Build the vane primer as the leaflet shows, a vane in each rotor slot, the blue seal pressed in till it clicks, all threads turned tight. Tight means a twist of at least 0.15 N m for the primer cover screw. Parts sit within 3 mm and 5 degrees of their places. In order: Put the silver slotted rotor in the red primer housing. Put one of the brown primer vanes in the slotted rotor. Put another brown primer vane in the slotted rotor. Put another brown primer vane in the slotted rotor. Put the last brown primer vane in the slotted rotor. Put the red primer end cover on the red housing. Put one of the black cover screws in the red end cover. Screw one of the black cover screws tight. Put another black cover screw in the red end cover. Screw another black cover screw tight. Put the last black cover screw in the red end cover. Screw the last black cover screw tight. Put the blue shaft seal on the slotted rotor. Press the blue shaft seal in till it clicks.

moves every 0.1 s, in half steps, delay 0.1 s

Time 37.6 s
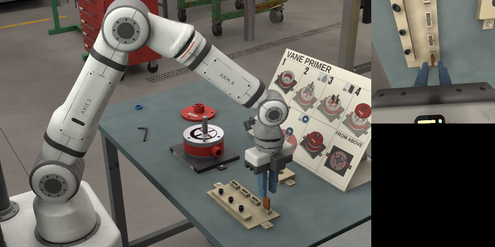C526 R544678506500600500586500550020e467566503

R497516500
R497520500
R500516500
R500510500
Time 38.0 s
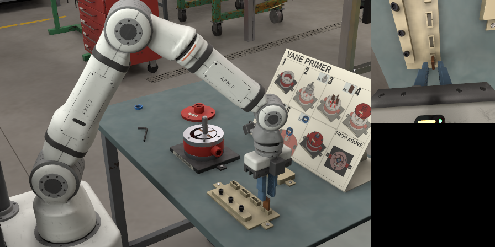C526 R544681506500600500586500551020e469567503

hold
hold
R500498500500500500480
hold
hold
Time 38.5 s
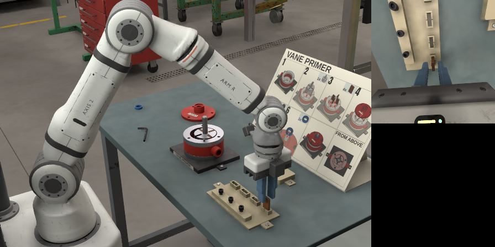C526 R544682506500600500586500551016e469567503

hold
hold
hold
hold
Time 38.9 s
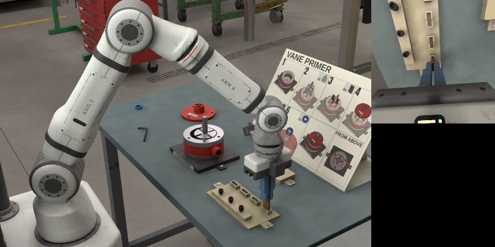C526 R544682506500600500586500551005e469567503

hold
R500484500
R499466502500502500500
R491456513500512500500
R482456529500524500500
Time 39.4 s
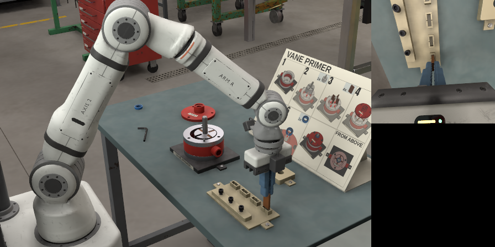C526 R543676507500600500588500548005e466565503

R474460545500532500500
R468466556500538500500
R464472563500538500500
R464474565502538501500
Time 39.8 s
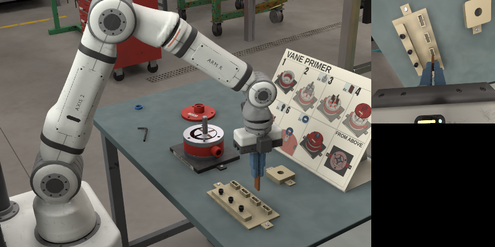C526 R537669519501600500597499524005e457561507

R464478565502538501500
R464478565500538500500
R463482564499538502500
R463482564502540501500
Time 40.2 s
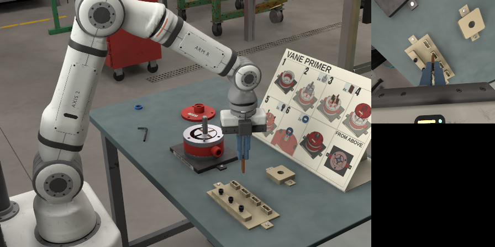C526 R529664533500600499600500496005e451559510

R464484565502540501500
R463484567500538500500
R463486567500538500500
R463488567500538500500
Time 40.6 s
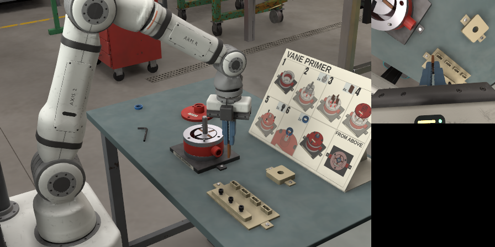C526 R522661547500600499595500468005e446558514

R464488565502538501500
R463490567502538501500
R463492567500538500500
R463494567500538500500
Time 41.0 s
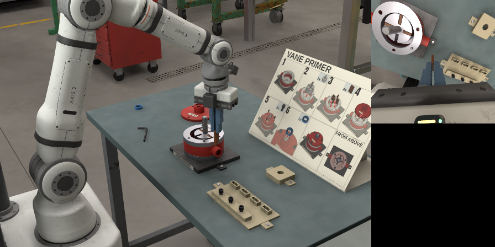C526 R514659561500600499582500443005e443557517

R463496567500538500500
R463500567502540501500
R464506565503538500500
R469512559501534498500
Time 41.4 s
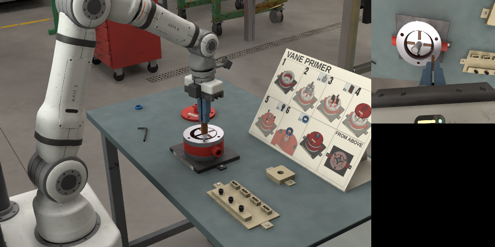C526 R506659575500600500562500422005e442558522

R478518538500526500500
R488522521502516501500
R497516508502508501500
hold
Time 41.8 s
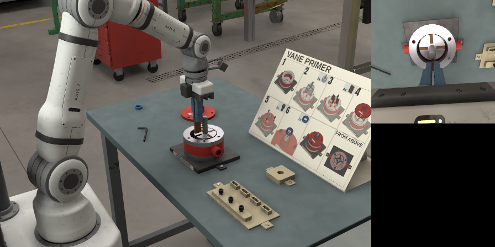C526 R503663581500600500551500414005e443559525

hold
hold
R503504500
R504508501
R503512500
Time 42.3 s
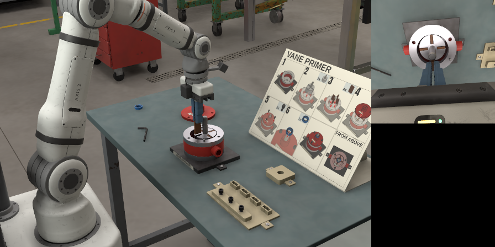C526 R503663581500600500551500414005e444559525

R500512500
hold
hold
hold
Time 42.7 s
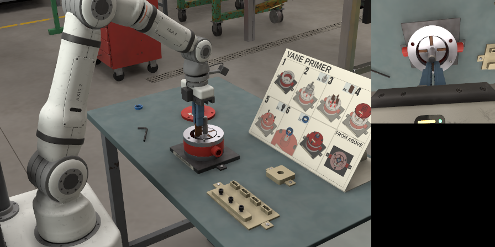C526 R503665581500600500551500414005e444560526

R500510500
R500520500
R500530500
R500532500
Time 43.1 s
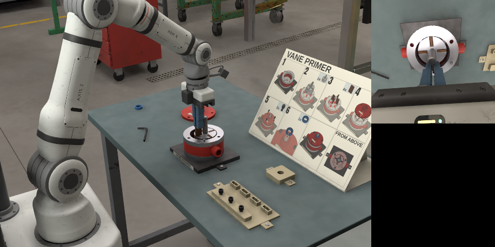C526 R503669581500600500551500414005e446560527

R500528500
R500520500
R500512500
hold
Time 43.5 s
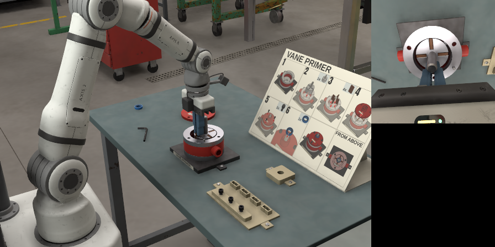C526 R503674581500600500551500414005e447561529

hold
hold
R498498499500500500510
R500500500500500500509
R500500500
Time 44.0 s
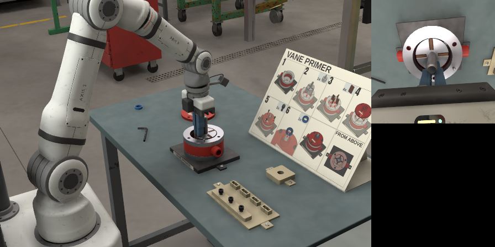C526 R503674581500600500551500414014e447561529

hold
hold
hold
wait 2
R500482500500500500540
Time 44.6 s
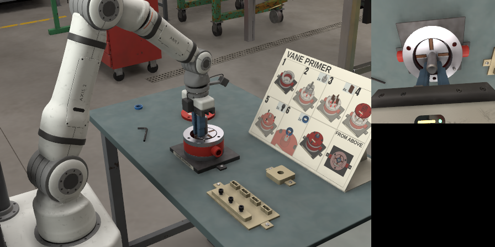C526 R503674581500600500551500414014e447561529

R500462500500500500540
R499438509500500500540
R500424524500500500540
R501434554500500500532
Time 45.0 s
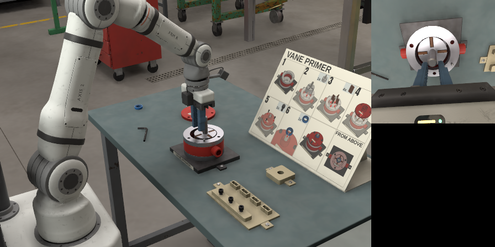C526 R503664583500600500551500414031e444560526

R502458582
R502484599
R501500603
R501510603500500500500
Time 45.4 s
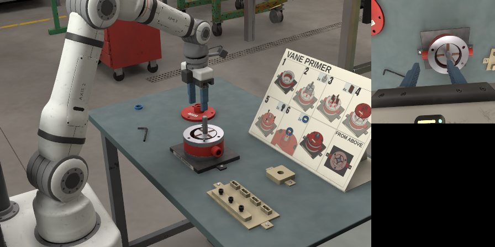C526 R504657600500600500551500414058e447564536

R501518603
R502524602
R502528599
R502532599
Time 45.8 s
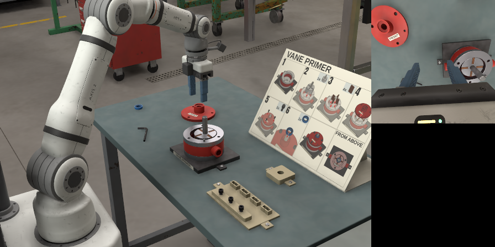C526 R504661622500600499551500414058e453574552

R502536599
R501540596
R501544593501498498500
R502548584
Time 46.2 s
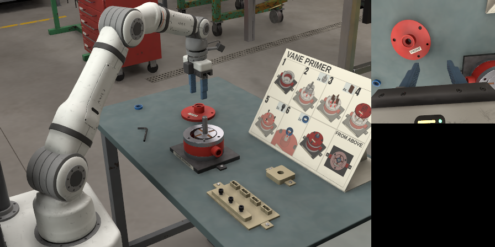C526 R504669642500600499551500414058e457589567

R502550574
R502544550
R500534524
R501518508
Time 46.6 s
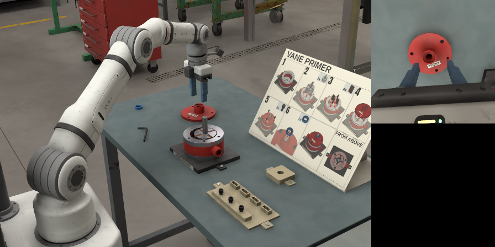C526 R505679656500600499552499414058e460602576

hold
hold
hold
hold
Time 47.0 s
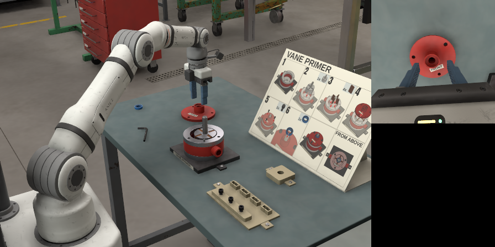C526 R505680656500600500552500414058e460603577

hold
R499510502
R498522503
R499534504
R500536503
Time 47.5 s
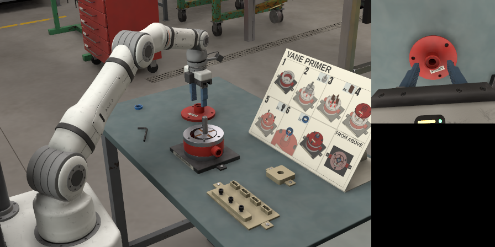C526 R505685657500600500552500414058e460604578

R500532500
R500524500
R500512500
R500504500
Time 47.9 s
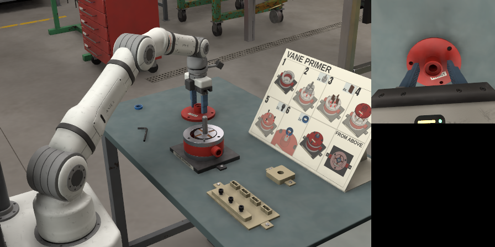C526 R505690657500600500552500414058e461606578

hold
R500500500500500500460
R500500500500500500460
R500500500500500500460
R500498500500500500460
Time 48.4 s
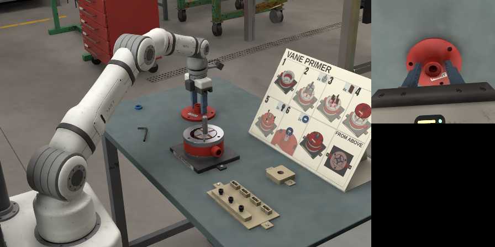C526 R505690657500600500552500414043e461606579

R500498500500500500460
R498498499500500500490
R500498500500500500490
R500498500500500500490
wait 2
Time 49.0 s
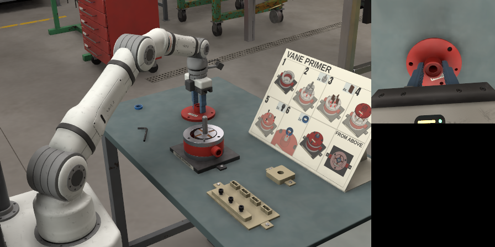C526 R505690657500600500552500414037e461606579

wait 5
R498496499
hold
hold
hold
R501480496500502500500
R500460486500504500500
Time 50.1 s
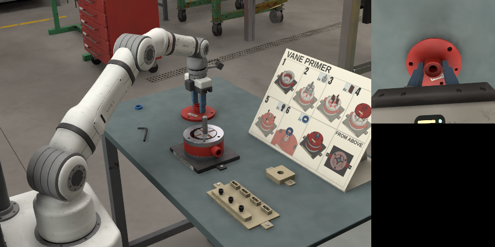C526 R505690657500600500552500414037e460606578

R501440460500506500500
R501428435500508500500
R503424419500510500500
R503428412500512500500
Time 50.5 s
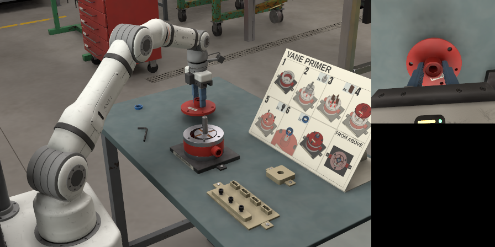C526 R505677648500600500547500412037e458591568

R505436406499512502500
R504438403499510502500
R504440403500510500500
R504442403498512499500
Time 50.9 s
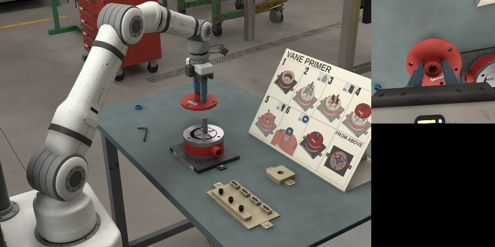C526 R506664628500600500540500408037e454575553

R504446400497512500500
R505452399499512502500
R504456396500510500500
R504462396500510500500
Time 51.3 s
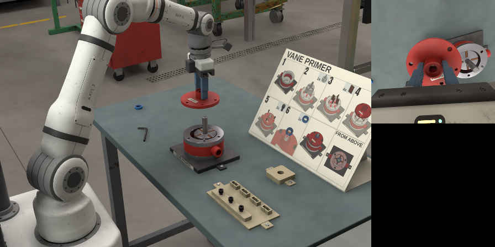C526 R507654607500600500532500405037e449565537

R505478399500510500500
R505496406499510502500
R503514436497508500500
R502524470498506499500
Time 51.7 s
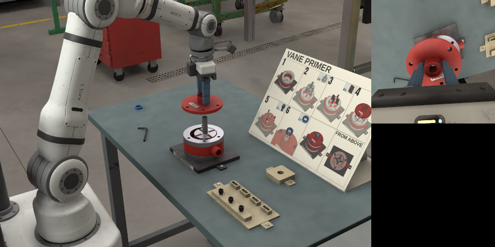C526 R508651586500600500525500403037e444559526

R500518493
R500506497
hold
hold
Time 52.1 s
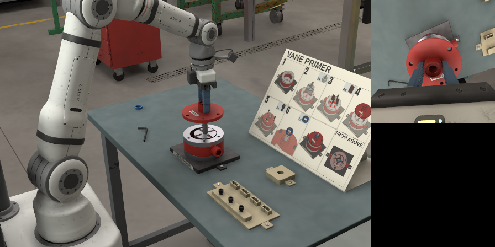C526 R508654584501600500523500403037e444560526

hold
hold
R500504500
R498512499
R498518499
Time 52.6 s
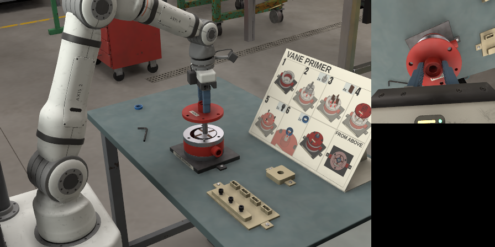C526 R508655584501600500523500403037e445560526

R498518499
R500528500
R500538500
R500542500
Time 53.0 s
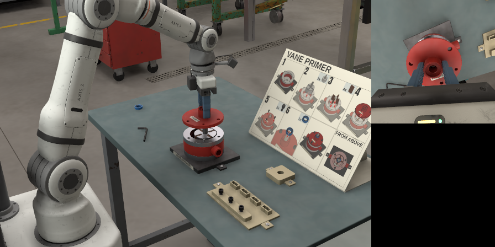C526 R508661584500600500523500403037e447561528

R498536499
R498526499
R498516499
R500512500
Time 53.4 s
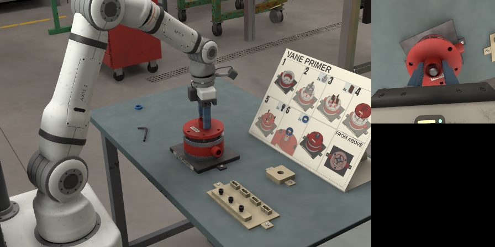C526 R508669584501600500523500403037e449562530

R500512500
hold
hold
R498502499500500500511
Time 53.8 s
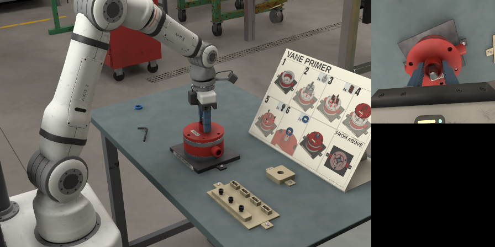C526 R508671584501600500523500403037e449563530

hold
hold
hold
hold
hold
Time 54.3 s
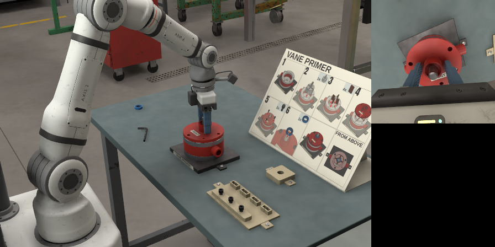C526 R508671584500600500523500403048e449563530

R500482500
R500464500
R500452500
R501450496500498500478
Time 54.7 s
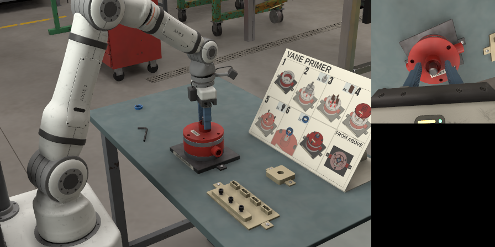C526 R508665584501600500523500403048e447561528

R504454473499490502500
R507462444499480502500
R512484416500474500500
R514506400500470500500
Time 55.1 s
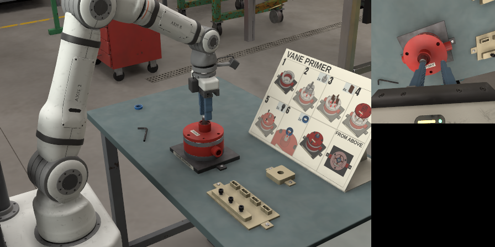C526 R510657574500600500535500406026e443558521

R515522394499470502500
R515528394500470500500
R514534395500470500500
R513538397500468500500
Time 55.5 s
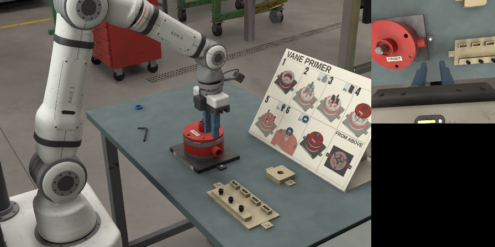C526 R513663551500600500555500417026e442556514

R514544400499468502500
R514548403497470500500
R513556411498470499500
R512558423500472500500
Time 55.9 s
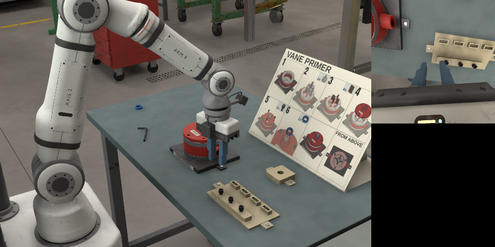C526 R516673531500600500573500431026e445557509

R509552448500480500500
R504542473498488499500
R500524493498494499500
hold
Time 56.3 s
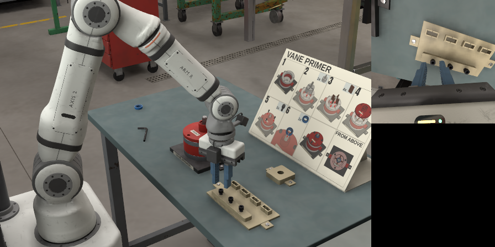C526 R517682523500600500580500440026e451559508

hold
R500498500
R500500500
R498510499
R497518500
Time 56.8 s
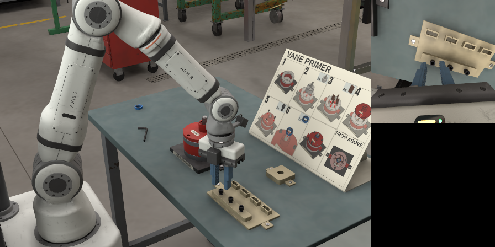C526 R517683523500600500580500440026e451559509

R499522502
R499520502
R500512500
hold
